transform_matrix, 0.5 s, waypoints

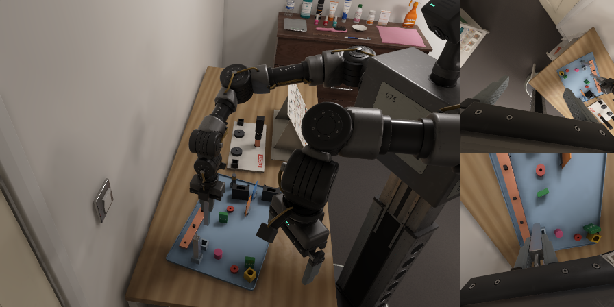R 565 -295 954, 1 0 -100, -70 72 -1, 19. L 609 178 1338, 0 0 -100, 0 -100 0, 110. Base. Camera 929 482 1952, -37 -65 -66, -89 46 5
right matrix: -0.716 -0.698 0.008 0.565 -0.698 0.716 -0.003 -0.295 -0.004 -0.007 -1.000 0.954; gripper: 0.019
left matrix: 1.000 -0.001 -0.001 0.609 -0.001 -1.000 -0.002 0.178 -0.001 0.002 -1.000 1.338; gripper: 0.110
base: 0.000 0.000 0.000

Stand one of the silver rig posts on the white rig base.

right matrix: -0.672 -0.740 -0.001 0.438 -0.740 0.672 -0.004 -0.453 0.004 -0.001 -1.000 0.966; gripper: 0.009
left matrix: 1.000 -0.001 0.000 0.608 -0.001 -1.000 0.000 0.177 0.000 0.000 -1.000 1.339
